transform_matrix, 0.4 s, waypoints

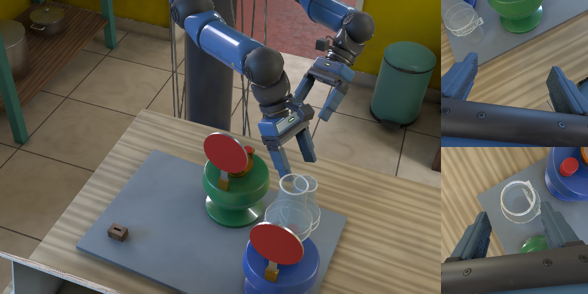R 718 -49 208, 43 26 -87, 51 -86 0, 68. L 523 64 185, 40 -63 -66, -91 -27 -30, 94. Base. Camera 1480 -463 1040, -70 22 -68, 28 96 3
right matrix: 0.747 0.508 0.429 0.718 0.439 -0.861 0.256 -0.049 0.499 -0.003 -0.866 0.208; gripper: 0.068
left matrix: -0.011 -0.915 0.404 0.523 -0.729 -0.269 -0.629 0.064 0.684 -0.301 -0.664 0.185; gripper: 0.094
base: 0.000 0.000 0.000

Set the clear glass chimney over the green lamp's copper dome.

right matrix: 0.748 0.508 0.428 0.749 0.439 -0.862 0.255 -0.039 0.499 -0.003 -0.867 0.155
left matrix: -0.011 -0.915 0.404 0.524 -0.729 -0.269 -0.629 0.064 0.684 -0.301 -0.664 0.185
